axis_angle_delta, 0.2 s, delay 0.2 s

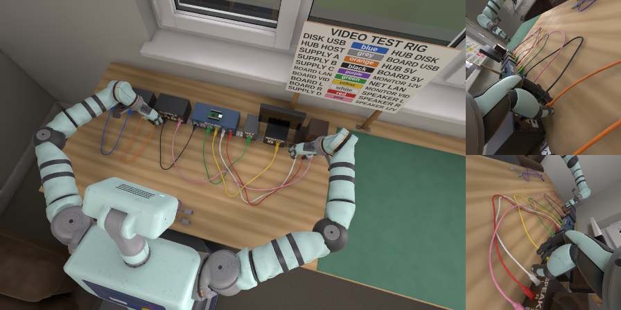R 597 -384 864, 6 0 -100, -1 100 0, 20, tips 13 23 104, 20 56 105, 6 56 106. L 615 223 796, 2 0 -100, 5 100 0, 5, tips 12 -29 105, 21 -46 105, 7 -47 106. Base. Camera 175 -255 1792, 36 11 -93, 27 -96 -1

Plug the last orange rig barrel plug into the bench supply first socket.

right position: 0.0 0.0 0.0; gripper: 2.0; thumb: 0.0 -0.1 0.0; index: 0.0 0.0 0.0; middle: 0.0 0.1 0.0
left position: 1.9 0.0 0.0; rotation: 0.05 0.15 0.99 0.5; gripper: 0.0; thumb: 0.2 -2.2 -0.9; index: -0.3 1.0 -0.4; middle: -0.2 1.1 -0.6
base: 0.0 0.0 0.0
